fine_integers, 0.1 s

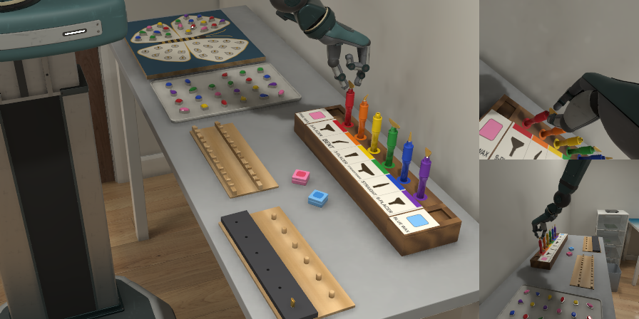R 195 623 148, 13 9 -99, 9 99 11, 3, tips 15 34 124, 15 61 125, 7 44 65. Base. Camera 1246 5 747, -79 28 -55, 34 94 -1
19528,62294,14779,1473,30115,1529,317,1529,3420,12407,1550,6074,12519,681,4400,6503,0,0,0

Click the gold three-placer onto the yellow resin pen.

19572,62291,14866,1469,30117,1529,602,1534,3196,12411,1515,6256,12523,680,4362,7023,12,0,2
